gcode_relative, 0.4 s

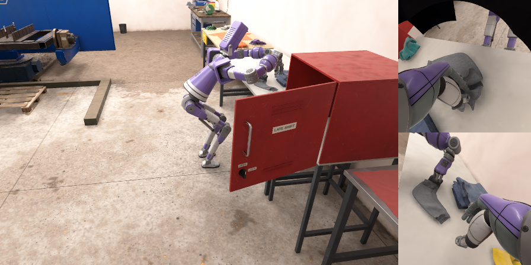R 510 -245 993, 6 7 -100, 64 76 9, 42, tips 15 18 125, 21 75 125, 4 75 126, -12 76 122. L 548 145 850, 11 18 -98, 50 84 21, 0, tips 16 -42 122, 21 -57 124, 4 -56 124, -12 -53 121. Base. Camera -467 -2408 1742, 13 86 -50, 99 -15 0

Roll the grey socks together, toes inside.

T1 G91 G1 X0.0 Y0.0 Z0.0 A0.0 B0.0 C0.0 S41.8
T2 G91 G1 X-6.5 Y-10.1 Z7.7 A8.9 B-5.1 C-0.3 S0.0
T2 M100 (index) -0.2 1.4 -0.4
T2 M100 (middle) -0.2 1.1 0.0
T2 M100 (ring) 0.0 1.8 0.0
